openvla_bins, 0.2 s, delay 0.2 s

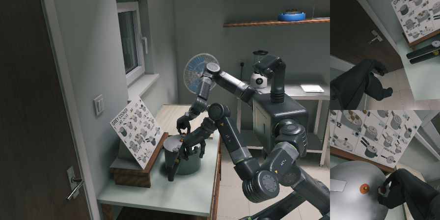R 112 137 1561, 8 92 38, -78 -18 59, 20, tips 15 22 125, 15 71 125, 6 43 74, -10 40 66, -22 39 59. L 120 192 1113, 8 92 38, 100 -8 0, 44, tips 15 -17 124, 24 -76 125, 6 -77 126, -10 -41 66, -21 -39 60. Base. Camera 911, -7 -92 -38

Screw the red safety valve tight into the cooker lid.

128 128 128 122 59 100 52 128 128 128 128 128 128 128 128 128 128 128 128 128 128 128 128 128 128 128 128 128 117 128 128 128 128 128 128 128 128 128 128 128 128 128 128 128 128 128 128
